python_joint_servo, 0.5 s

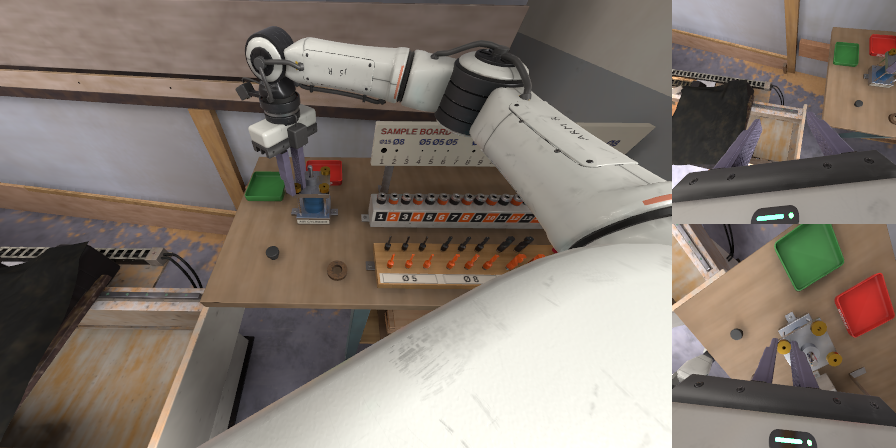R joints 94 23 -89 71 -87 94 25, 555 -134 132, 0 0 -100, 41 -91 0, 23. L joints 105 71 -65 117 -86 98 38, 449 310 325, 49 -9 -86, -17 -99 1, 85. Torso joints 343. Base. Head -26 50. Camera 139 -35 488, 57 -29 -77, -45 -90 0
right.servo_j([1.646, 0.401, -1.554, 1.246, -1.520, 1.640, 0.429])
right.gripper.move(0.023)
left.servo_j([1.831, 1.240, -1.137, 2.050, -1.494, 1.713, 0.661])
left.gripper.move(0.085)
torso.move(0.343)
base.move(0.000, 0.000, 0.000)
head.move(-0.462, 0.874)

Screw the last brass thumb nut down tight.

right.servo_j([1.648, 0.403, -1.562, 1.251, -1.518, 1.630, 1.548])
right.gripper.move(0.000)
left.servo_j([1.831, 1.239, -1.137, 2.049, -1.494, 1.712, 0.660])
